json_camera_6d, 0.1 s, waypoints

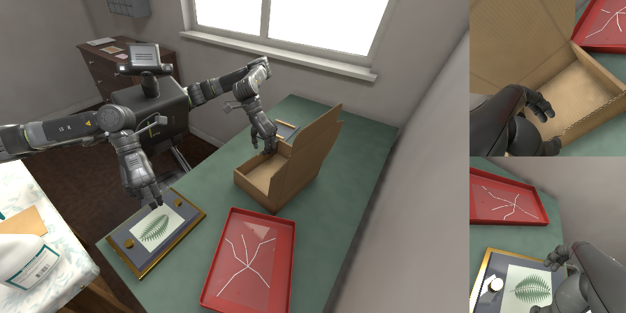R -231 105 606, 1 73 68, 48 59 -65, 62, tips 15 8 124, 23 85 125, 6 86 125, -10 40 66, -22 39 59. L 98 -29 800, 1 73 68, -68 -50 54, 30, tips 15 -24 124, 24 -70 125, 6 -70 125, -10 -41 66, -22 -39 60. Base. Camera 605, -1 -73 -68
{"right": {"position": [-0.231, 0.105, 0.606], "rotation": [0.879, -0.331, 0.343, 0.476, 0.594, -0.649], "gripper": 0.062, "thumb": [0.015, 0.008, 0.124], "index": [0.023, 0.085, 0.125], "middle": [0.006, 0.086, 0.125], "ring": [-0.010, 0.040, 0.066], "little": [-0.022, 0.039, 0.059]}, "left": {"position": [0.098, -0.029, 0.800], "rotation": [-0.736, 0.466, -0.492, -0.677, -0.500, 0.540], "gripper": 0.030, "thumb": [0.015, -0.024, 0.124], "index": [0.024, -0.070, 0.125], "middle": [0.006, -0.070, 0.125], "ring": [-0.010, -0.041, 0.066], "little": [-0.022, -0.039, 0.060]}, "base": [0.000, 0.000, 0.000]}

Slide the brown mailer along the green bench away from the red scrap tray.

{"right": {"position": [-0.231, 0.106, 0.606], "rotation": [0.879, -0.331, 0.343, 0.476, 0.594, -0.648], "gripper": 0.062, "thumb": [0.015, 0.009, 0.124], "index": [0.023, 0.085, 0.125], "middle": [0.006, 0.086, 0.126], "ring": [-0.010, 0.040, 0.065], "little": [-0.021, 0.039, 0.059]}, "left": {"position": [0.097, -0.025, 0.803], "rotation": [-0.730, 0.470, -0.497, -0.684, -0.495, 0.537], "gripper": 0.025, "thumb": [0.015, -0.028, 0.124], "index": [0.024, -0.066, 0.125], "middle": [0.006, -0.066, 0.125], "ring": [-0.010, -0.041, 0.066], "little": [-0.021, -0.038, 0.059]}, "base": [0.000, 0.000, 0.000]}
